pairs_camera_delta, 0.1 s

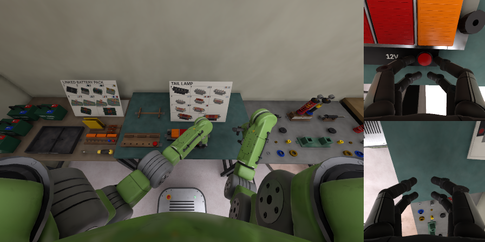R 363 100 762, 7 42 90, 5 -91 42, 28, tips 18 -22 146, 18 21 146, -18 22 147, -18 -22 146. L 107 162 838, 1 55 84, 100 -1 0, 38, tips 18 27 146, 18 -27 146, -18 -12 142, -18 14 142. Base. Head 0 57. Camera 818, 0 -54 -84

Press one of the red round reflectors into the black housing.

R: position x=+0 y=+0 z=+0 grip=+1 thumb thumb_x=+0 thumb_y=+0 thumb_z=+0 index index_x=+0 index_y=+0 index_z=+0 middle middle_x=+0 middle_y=-1 middle_z=+0 ring ring_x=+0 ring_y=+0 ring_z=+0 | L: position x=+0 y=-2 z=-3 grip=-1 thumb thumb_x=+0 thumb_y=-1 thumb_z=+1 index index_x=+0 index_y=-1 index_z=+0 middle middle_x=+0 middle_y=+0 middle_z=+0 ring ring_x=+0 ring_y=+0 ring_z=+0 | base forward=+0 left=+0 turn_left=+0.0 | head pan=+0.1 tilt=-0.1
